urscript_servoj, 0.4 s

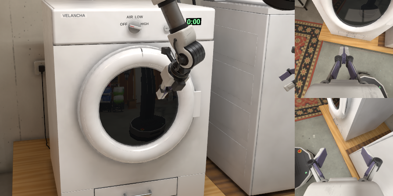R joints 102 10 93 106 -44 -2, 609 -178 866, 41 63 -66, 90 -41 16, 96. L joints 112 37 130 -5 63 153, 476 402 902, 67 16 -73, 18 -98 -5, 0. Torso joints 758. Camera -724 837 1267, 91 -29 -29, -30 -95 2
servoj([1.7795, 0.1787, 1.6276, 1.8477, -0.7744, -0.0422]) # right
rq_move(0) # right
servoj([1.9606, 0.6435, 2.2775, -0.0889, 1.0921, 2.6757]) # left
rq_move(255) # left
set_torso([0.758])

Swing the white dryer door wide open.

servoj([1.7809, 0.1785, 1.6293, 1.8485, -0.7752, -0.0426]) # right
servoj([1.9947, 0.1943, 2.0109, 0.3637, 0.6880, 2.8892]) # left
